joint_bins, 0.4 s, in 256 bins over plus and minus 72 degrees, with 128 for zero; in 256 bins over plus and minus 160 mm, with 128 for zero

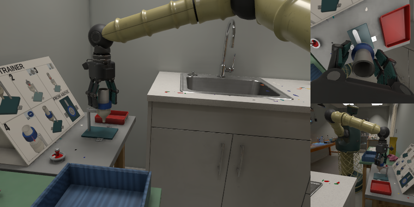R joints 117 40 48 78 -64 -72 -149, 882 -354 134, 0 0 -100, -9 -100 0, 69. Torso joints 580. Camera 215 171 404, 59 -74 -31, -77 -63 4

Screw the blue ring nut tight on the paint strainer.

125 130 134 128 124 125 95 158 128
